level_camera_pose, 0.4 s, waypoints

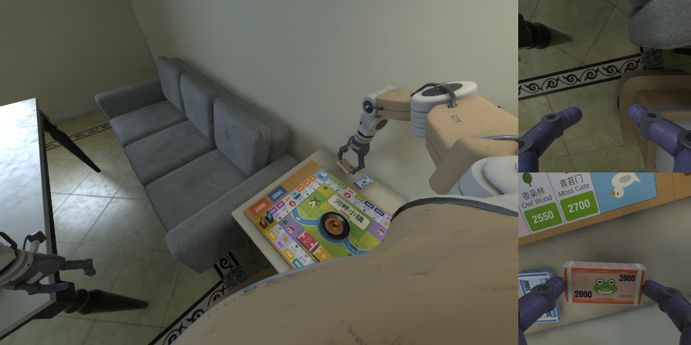R 395 578 518, 0 100 1, -38 -1 92, 72, tips 0 -45 146, 0 43 147. L -483 533 69, 0 100 0, 87 0 50, 43, tips 0 30 146, 0 -30 147. Base. Camera 640, 0 78 63, 100 0 0
R599645379500600501462499592072t500500500i500500500 L379633267500600500587500550043t500500500i500500500 B500500500

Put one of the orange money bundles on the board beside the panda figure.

R589634374500600500414500551057t500513499i500482498 L379633267500600500587500550044
